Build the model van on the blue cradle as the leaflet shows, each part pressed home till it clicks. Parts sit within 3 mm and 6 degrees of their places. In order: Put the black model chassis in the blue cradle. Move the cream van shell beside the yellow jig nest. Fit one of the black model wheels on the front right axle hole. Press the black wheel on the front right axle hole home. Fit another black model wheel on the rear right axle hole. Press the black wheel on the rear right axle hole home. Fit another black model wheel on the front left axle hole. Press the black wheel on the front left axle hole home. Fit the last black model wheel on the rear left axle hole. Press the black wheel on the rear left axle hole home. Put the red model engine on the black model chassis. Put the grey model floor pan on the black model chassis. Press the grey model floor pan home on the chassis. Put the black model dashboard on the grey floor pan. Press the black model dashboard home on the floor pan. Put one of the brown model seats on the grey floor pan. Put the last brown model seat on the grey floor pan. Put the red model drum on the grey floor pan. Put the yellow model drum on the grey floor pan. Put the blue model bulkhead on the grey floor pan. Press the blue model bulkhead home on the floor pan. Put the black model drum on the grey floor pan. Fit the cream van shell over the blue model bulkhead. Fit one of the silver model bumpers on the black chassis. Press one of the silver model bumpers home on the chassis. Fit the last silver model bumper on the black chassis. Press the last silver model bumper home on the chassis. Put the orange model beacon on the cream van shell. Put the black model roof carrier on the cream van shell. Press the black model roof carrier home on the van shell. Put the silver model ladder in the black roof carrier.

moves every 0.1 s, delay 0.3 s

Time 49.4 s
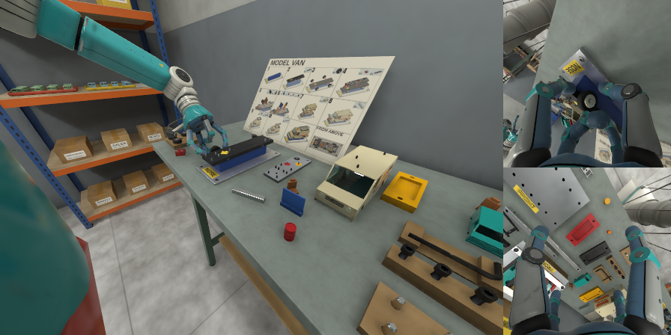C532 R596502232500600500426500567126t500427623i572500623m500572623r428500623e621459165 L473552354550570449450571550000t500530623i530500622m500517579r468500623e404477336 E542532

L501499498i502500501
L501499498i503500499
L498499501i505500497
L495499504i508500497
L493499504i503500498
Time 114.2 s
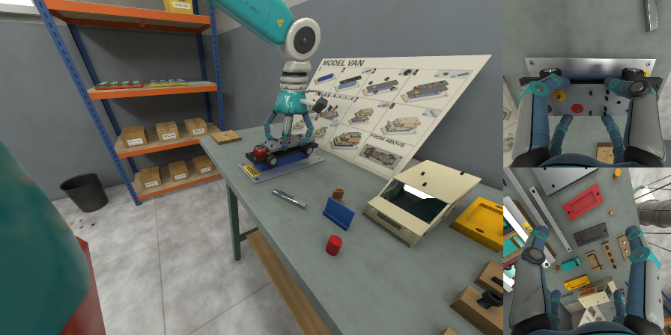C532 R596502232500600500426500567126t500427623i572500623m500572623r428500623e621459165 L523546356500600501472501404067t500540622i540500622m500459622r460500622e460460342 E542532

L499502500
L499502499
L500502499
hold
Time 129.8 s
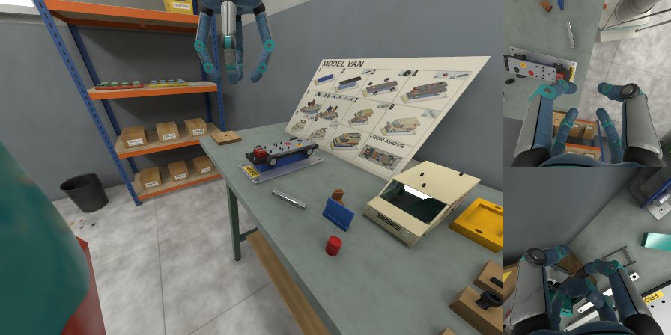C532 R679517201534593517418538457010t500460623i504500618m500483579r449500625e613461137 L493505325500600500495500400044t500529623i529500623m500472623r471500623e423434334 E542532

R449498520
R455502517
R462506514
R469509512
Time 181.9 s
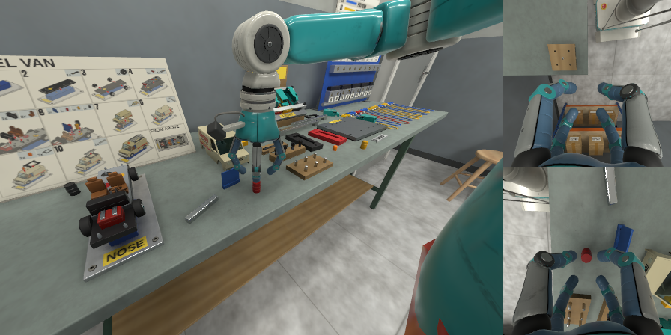C532 R502550324500600500505500600043t500472623i528500623m500528623r472500623e572487340 L401505235500600500598500481044t500529623i529500623m500472623r471500623e382434167 E459532

R501510499t500505500i495500500m500495500r504500500
R500512499t500505500i495500500r504500500
R500511500t500505500i495500500m500495500r504500500
R500508500t500505500i495500500m500495500r505500500
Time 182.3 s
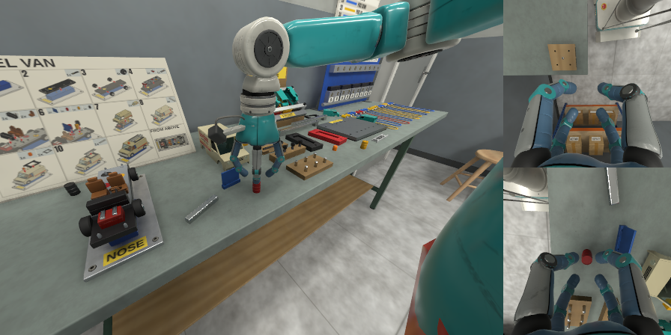C532 R502553323500600500505500600034t500477623i523500623m500524623r476500623e572489340 L400505235500600500598500481044t500529623i529500623m500472623r471500623e382434167 E459532

R501505499t500505500i495500500m500495500r505500500
R501503499t500505500i495500500m500495500r505500500
Rt500505500i495500500m500495500r505500500
Rt500505500i494500500m500495500r505500500
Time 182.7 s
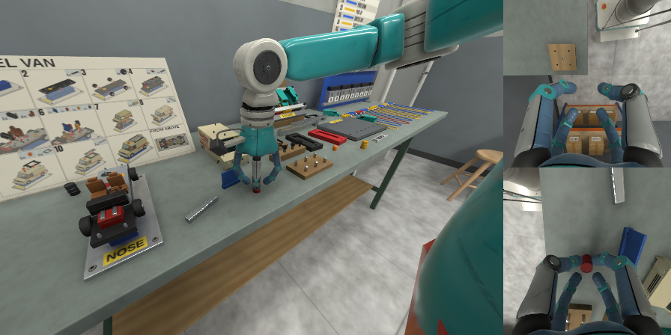C532 R502557323500600500505500600023t500483623i518500623m500519623r481500623e572491340 L400505235500600500598500481044t500529623i529500623m500472623r471500623e382434167 E459532

Rt500499500i499500500m500499500r505500500
Rt500507497i490500495m500490495r509500496
Rt500520487i472500480m500472481r526500481
Rt500529477i461500464m500461465r538500465
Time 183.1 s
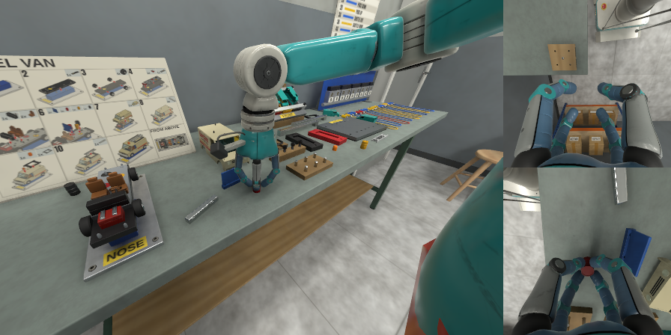C532 R503558323500600500505500600015t500487624i514500624m500516624r485500624e572491340 L400505235500600500598500481044t500529623i529500623m500472623r471500623e382434167 E459532

R499497499t500531474i459500458m500459460r539500460
R497488499t500529475i460500459r539500462
R491477498r538500462
R479474495t500528476i460500460m500459460
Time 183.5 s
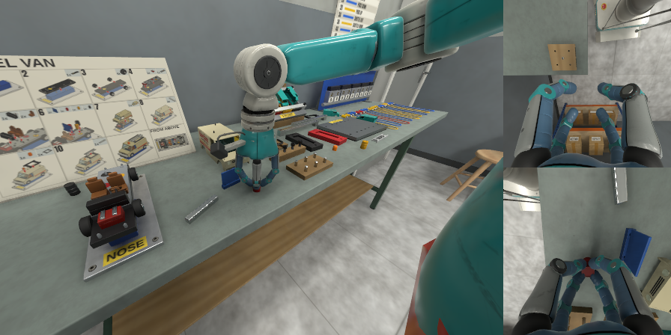C532 R502558323500600500505500600011t500490622i512500623m500514623r488500622e572491340 L400505235500600500598500481044t500529623i529500623m500472623r471500623e382434167 E459532

R466476492
R454476491499501500500
R448477490e447494500
R444478488500501500500
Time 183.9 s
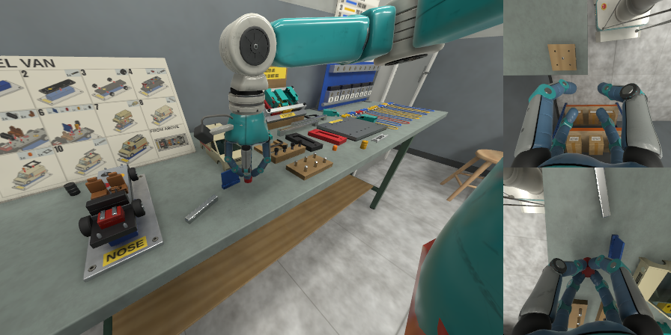C532 R493549322500600500505500600011t500490622i512500622m500514623r488500622e563489341 L400505235500600500598500481044t500529623i529500623m500472623r471500623e382434167 E459532

R443478487500501500500
R443479488500502501500
R443480489
R445481488
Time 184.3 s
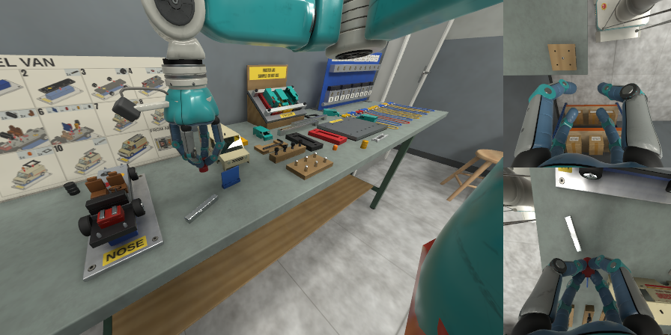C532 R469539317500600499506501600011t500490622i512500622m500514623r488500622e538486339 L400505235500600500598500481044t500529623i529500623m500472623r471500623e382434167 E459532

R447483488500501501500
R453488490
R459494492
R472506494
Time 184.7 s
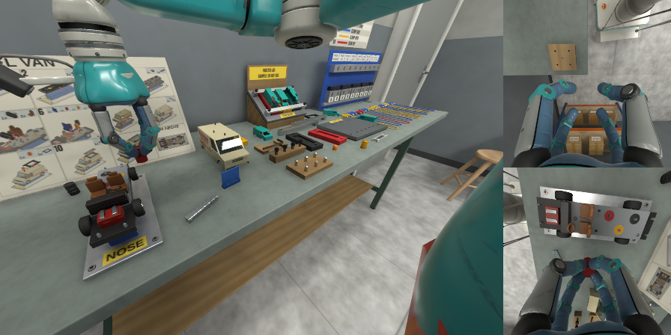C532 R445532313500600499508501600011t500490622i512500622m500514623r488500622e515482330 L400505235500600500598500481044t500529623i529500623m500472623r471500623e382434167 E459532

R486518497
R495521499
R499517500
R500510499
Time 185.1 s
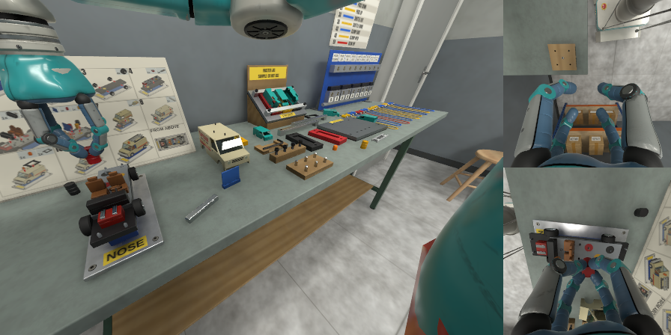C532 R432535311500600499509501600011t500490622i512500622m500514623r488500622e504482321 L400505235500600500598500481044t500529623i529500623m500472623r471500623e382434167 E459532

hold
hold
hold
R502500499502500501500
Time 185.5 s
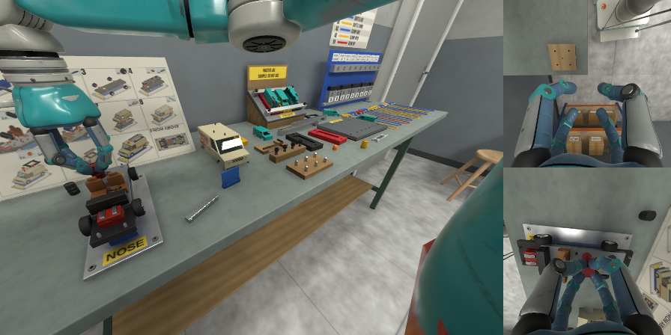C532 R431540310499600499509501600011t500490622i512500622m500514623r488500622e503485320 L401505235500600500598500481044t500529623i529500623m500472623r471500623e382434167 E459532

R502502498503500501500
R502503498t500528478i460501460m501459459r538501463
R501504499501500500500
R500503499
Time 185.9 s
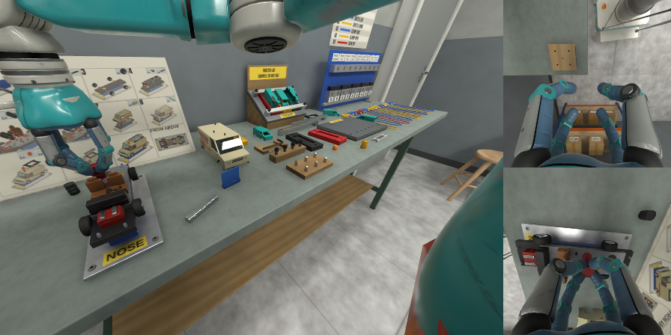C532 R432541310498600501509499600011t500490622i512500622m500514623r488500622e504485321 L400505235500600500598500481044t500529623i529500623m500472623r471500623e382434167 E459532

R500502499e500498500
R501502499t500528477i460501460m501459459r538501463
R501502500i460501460m501459459r538501463
R501502500i460501459m501459459r538501463
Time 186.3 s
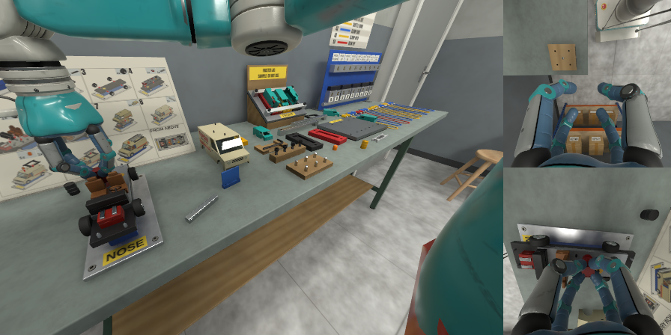C532 R432542310498600502509498600011t500490622i512500622m500514622r488500622e504486320 L400505235500600500598500481044t500529623i529500623m500472623r471500623e382434167 E459532

R501502500i460501459m501459459r538501463
Ri460501459m501459459r538501463
Ri460501459m501459459r538502463
Ri460501460m501459459r538502463
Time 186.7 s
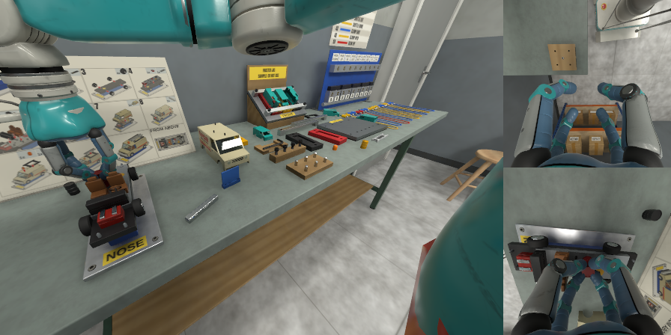C532 R432544310498600502509498600011t500490622i512500622m500514622r488500622e504486320 L400505235500600500598500481044t500529623i529500623m500472623r471500623e382434167 E459532

Ri460502460m501459459r538502463
Ri460502460m501459459r538502463
R500501499i460502460m501459459r538502463
R500504499i460502460m501459459r538502463
R501506499i460502460m501459459r538502463
R501509500i460502460m501459459r538502463
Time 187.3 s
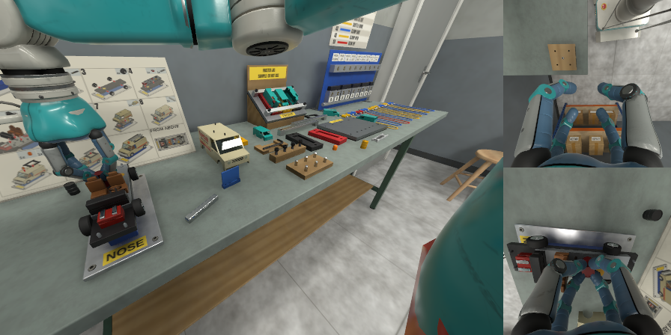C532 R432544310498600502509498600011t500490622i512500622m500514622r488500622e504486320 L400505235500600500598500481044t500529623i529500623m500472623r471500623e382434167 E459532

R501511500i460502460m501459460r538502464
R501512500i460502460m501459460r538502464
R501512500t500529475m500459461r538500462
hold
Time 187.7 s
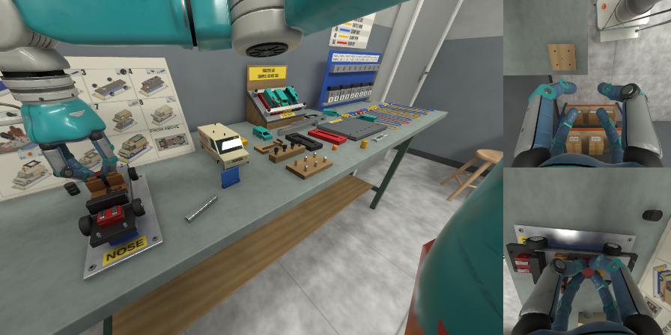C532 R431545310498600503509498600011t500490622i512500622m500514622r488500622e504487320 L400505235500600500598500481044t500529623i529500623m500472623r471500623e382434167 E459532

R501512500
hold
R501511500t500522483i467500472m500466473r532500474
R501505500t500508495i487500493m500486493r513500493
R501498500t500499500i501500500m500500501r500500501
R501498500t500498500i501500500m500502500r499500500
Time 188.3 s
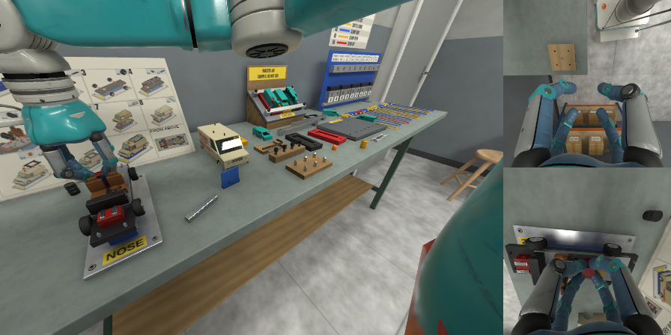C532 R431545310497600503509497600011t500490621i512500622m500514622r488500621e503487321 L400505235500600500598500481044t500529623i529500623m500472623r471500623e382434167 E459532

Rt500498500i502500500m500503500r498500500
Rt500498499i502500499r498500499
hold
Rm500500499
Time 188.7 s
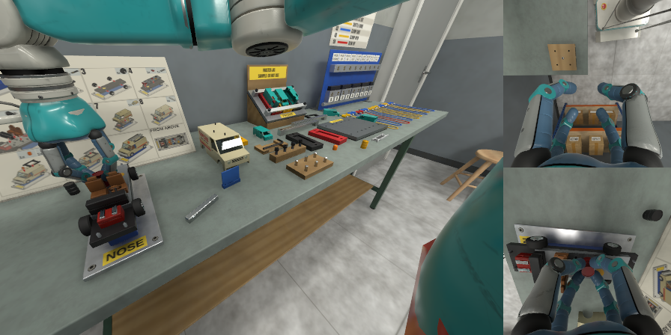C532 R432544310498600502509498600016t500487622i515500623m500516623r486500623e504486320 L401505235500600500598500481044t500529623i529500623m500472623r471500623e382434167 E459532

R501498499r498500500
R501496499t500495501i505500501m500504500r494500500
R501485499t500488502i511500501m500510501r485500501
R503474500t500488502i511500501m500510501r483500501
R516473506500502500500r489500501
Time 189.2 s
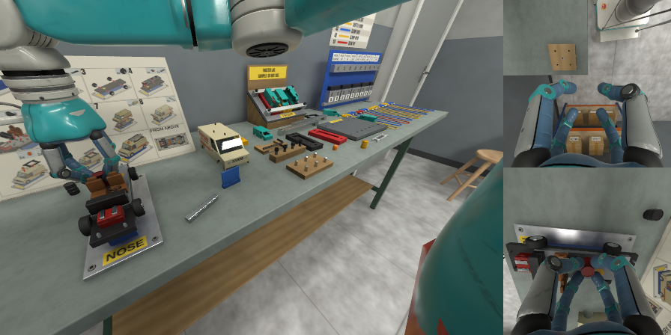C532 R432544310498600502509498600019t500485621i516500622m500517622r484500621e504486320 L400505235500600500598500481044t500529623i529500623m500472623r471500623e382434167 E459532

R531479513500506500500r498500501
R546489520500509500500e541497531
R555495523499511500500
R559500524499513500500
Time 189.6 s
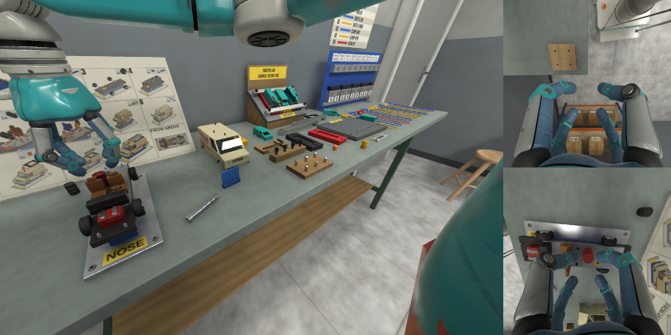C532 R436535312498600502511498599041t500473623i527500623m500527623r469500623e510482327 L400505235500600500598500481044t500529623i529500623m500472623r471500623e382434167 E459532

R559502525499515500500r501500500
R559503526499516500500
R559503526500517500500
R559503525500518500500e561495508
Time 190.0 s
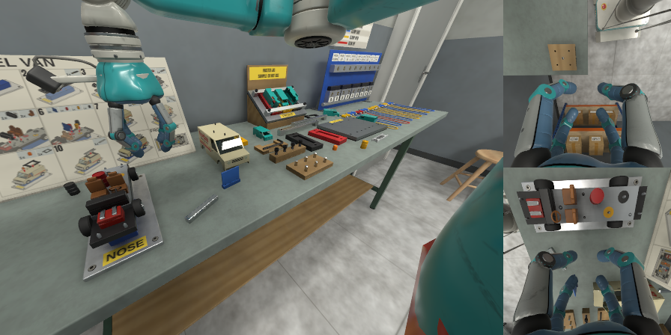C532 R460534322498600502529498596042t500472623i528500623m500528623r471500623e535484339 L400505235500600500598500481044t500529623i529500623m500472623r471500623e382434167 E459532

R560503525499518499500
R559503525499519499500
R559503525499520500500
R559503525499520500500
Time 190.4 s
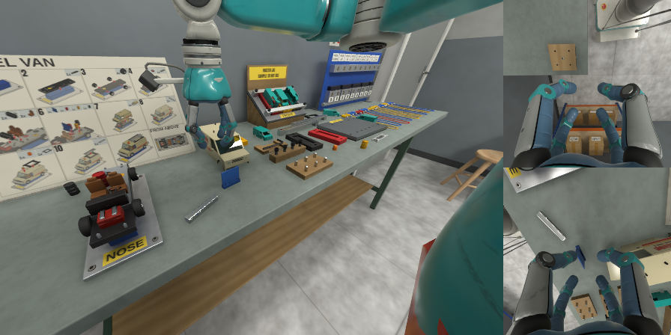C532 R486536333498600502553499585042t500472623i528500623m500528623r472500623e562482342 L400505235500600500598500481044t500529623i529500623m500472623r471500623e382434167 E459532

R560503526499521500500
R559503526500521500500
R559503525500520500500
R559503525499520500500
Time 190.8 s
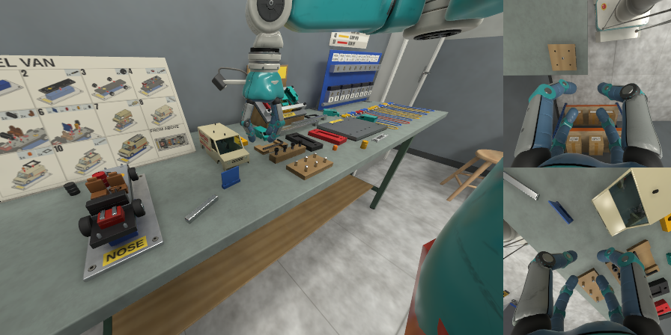C532 R512538344499600501575500566042t500472623i528500623m500528623r472500623e587477337 L400505235500600500598500481044t500529623i529500623m500472623r471500623e382434167 E459532

R560502526499520500500
R559502526500519500500
R559503525500518500500
R559503525500517500500
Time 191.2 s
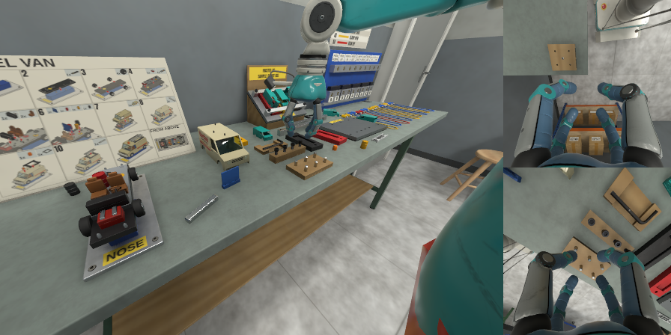C532 R538539355499600500592501539042t500472623i528500623m500528623r472500623e605466327 L400505235500600500598500481044t500529623i529500623m500472623r471500623e382434167 E459532

R559503526500517500500
R557503525500515500500
R554504523500513500500
R549505520500511499500
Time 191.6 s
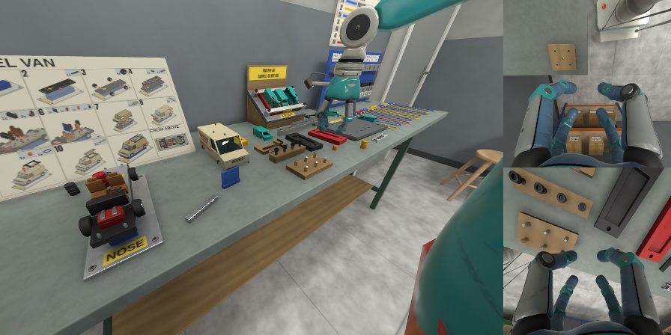C532 R564541366499600500599501513042t500472623i528500623m500528623r472500623e612457319 L400505235500600500598500481044t500529623i529500623m500472623r471500623e382434167 E459532

R542506518500509499500
R536508515500507500500
R529510512500505500500
R518513508
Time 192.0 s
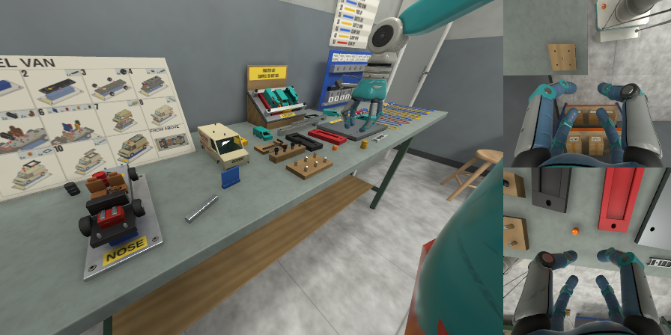C532 R586543376500600500600500494042t500472623i528500623m500528623r472500623e613457318 L401505235500600500598500481044t500529623i529500623m500472623r471500623e382434167 E459532

R509514504500501500500
R503509501
hold
hold
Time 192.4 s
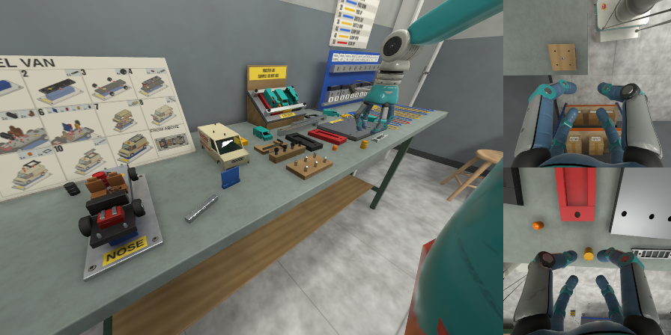C532 R597549381500600500599500488042t500472623i528500623m500528623r472500623e613461319 L400505235500600500598500481044t500529623i529500623m500472623r471500623e382434167 E459532

hold
R500503498t500505500i495500500m500496500r504500500
R500507497t500506500m500495500r505500500
R500511497t500506500i495500500m500495500r505500500
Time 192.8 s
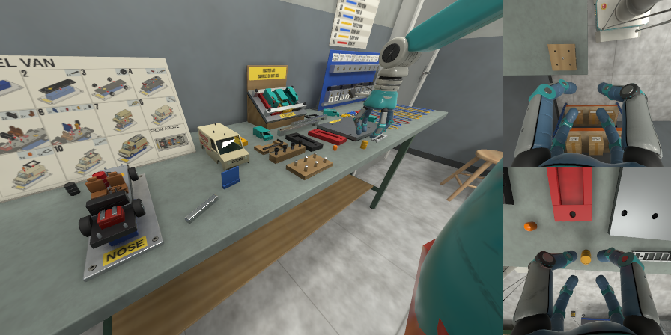C532 R597550381500600500599500488042t500472623i528500623m500528623r472500623e613462319 L400505235500600500598500481044t500529623i529500623m500472623r471500623e382434167 E459532

R500512498t500506500i495500500m500495500r505500500
R501510500t500506500i495500500m500495500r505500500e497505504
R501508500t500506500i494500500m500495500r505500500
R500505500t500506500i494500500m500495500r505500500
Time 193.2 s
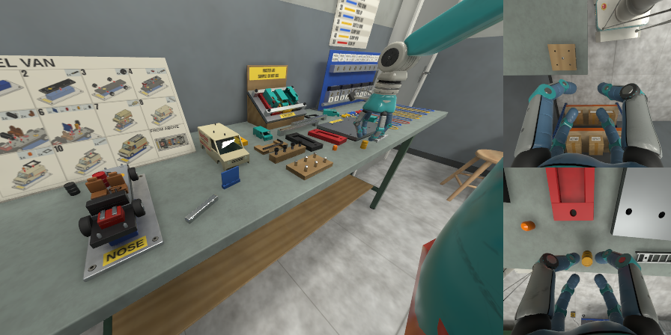C532 R597554380499600500599500488032t500479623i523500623m500523623r476500623e613464320 L400505235500600500598500481044t500529623i529500623m500472623r471500623e382434167 E459532

R500503499t500506500i494500500m500495500r505500500
Rt500506500i494500500m500494500r506500500
Rt500506500i494500500m500494500r506500500
Rt500500499i499500499m500499499r506500499
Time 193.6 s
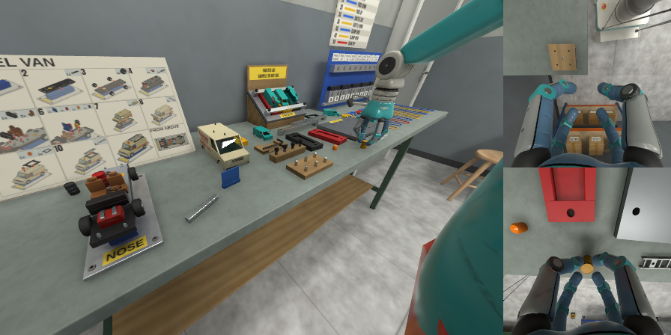C532 R597558380500600500599500488018t500486624i517500624m500518623r482500623e612465321 L401505235500600500598500481044t500529623i529500623m500472623r471500623e382434167 E459532

Rt500508496i489500495m500489495r509500496
Rt500521486i472500481m500471481r526500482
Rt500530476i461500465m500460465r537500466
R500497500m500460465
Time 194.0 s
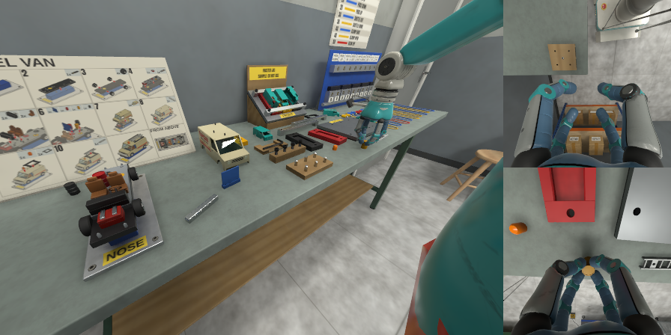C532 R597558380500600500599500488015t500488624i514500624m500517624r486500624e612465321 L400505235500600500598500481044t500529623i529500623m500472623r471500623e382434167 E459532

R498486499500499500500t500527478r536500468
R494475497500498500500t500524482i465500471m500461468r533500473
R482471492500494500500t500522485i468500475m500463472r530500477
R468473486500490500500t500522484i468500474
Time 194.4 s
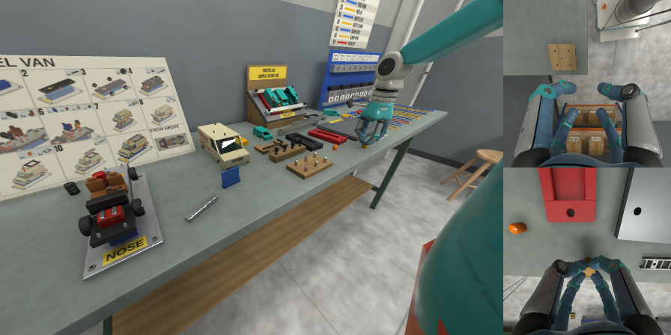C532 R597557380500600500599500488011t500492622i512500623m500516624r488500622e612464320 L400505235500600500598500481044t500529623i529500623m500472623r471500623e382434167 E459532

R456478482500486500500
R448483479500483500500
R442488477500480500500
R440491476500478500500
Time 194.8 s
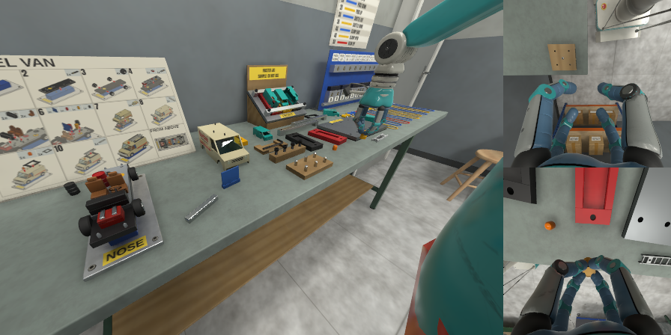C532 R587546376500600500600500499011t500491622i512500623m500516624r488500622e613457318 L400505235500600500598500481044t500529623i529500623m500472623r471500623e382434167 E459532

R441492476500476500500
R441492476500475500500
R441492476499474500500
R441492476499472500500e472521523
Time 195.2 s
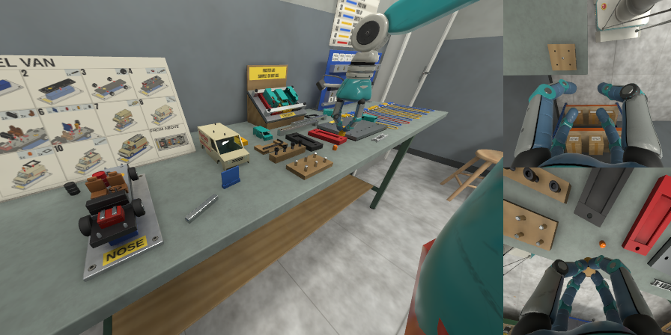C532 R561541366500600500595500530011t500491622i512500623m500516624r488500622e610460322 L400505235500600500598500481044t500529623i529500623m500472623r471500623e382434167 E459532

R440492476500471500500i467501474m500463471r530501476e466520524
R440492476500471501500t500522485i467501474r530501477e461522523
R441492476500471501500i467501474r530501477e458524521
R441492477500471500500i467502474r530502477e450520520
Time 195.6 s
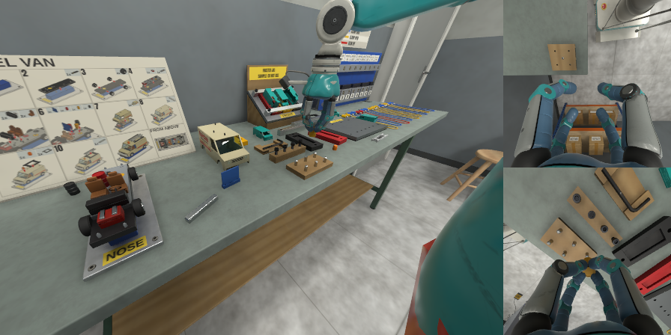C532 R535538356500600500575500566011t500491622i512500623m500516624r488500622e598469331 L401504235500600500598500481044t500529623i529500623m500472623r471500623e382433167 E459532

R441492476500471500500i467502474r530502477
R440492476500471500500i467502474r530502477
R441492476500472501500i467502474r530502476
R441492476500472501500i467502474r530502477
